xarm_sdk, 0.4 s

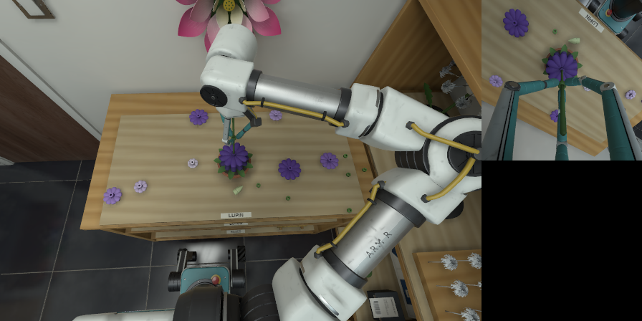R 510 -152 1005, -1 0 -100, -11 99 0, 12, tips 0 -12 199, 11 6 199, -11 6 200. Base. Camera 175 -148 1587, 40 -3 -91, -4 -100 2
arm.set_servo_cartesian([510.1, -151.9, 1004.7, 179.8, -0.3, -173.8])
arm.set_gripper_position(59)
arm.move_thumb(0.0, -12.2, 198.9)
arm.move_index(11.1, 6.3, 199.3)
arm.move_middle(-10.6, 6.5, 199.6)
base.move(0.0, 0.0, 0.0)

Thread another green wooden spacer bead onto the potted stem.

arm.set_servo_cartesian([509.6, -151.6, 979.9, 179.7, -0.1, -173.9])
arm.set_gripper_position(0)
arm.move_thumb(0.0, -9.2, 198.9)
arm.move_index(6.4, 4.4, 197.9)
arm.move_middle(-6.1, 4.1, 198.2)
